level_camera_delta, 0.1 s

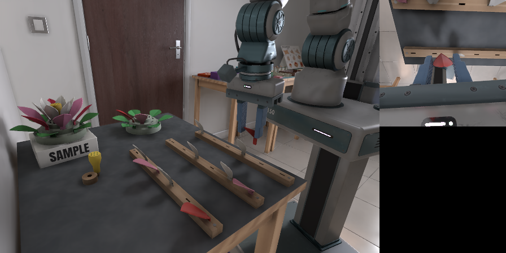R 145 189 466, 6 100 6, -69 0 72, 34. Base. Camera 1080, 1 37 93, 100 -2 0

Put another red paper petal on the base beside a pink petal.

R466486533499470501499 B500500500
